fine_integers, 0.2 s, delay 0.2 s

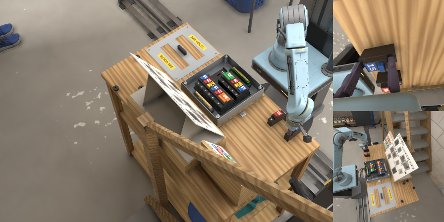R 405 352 55, 1 1 -100, 100 1 1, 54. Base. Camera 1255 812 1613, -27 -47 -84, -81 59 -6
40453,35188,5511,22133,22292,126,5449,0,0,0

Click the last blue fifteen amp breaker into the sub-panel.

40445,35200,5525,22135,22294,120,1566,-2,8,2
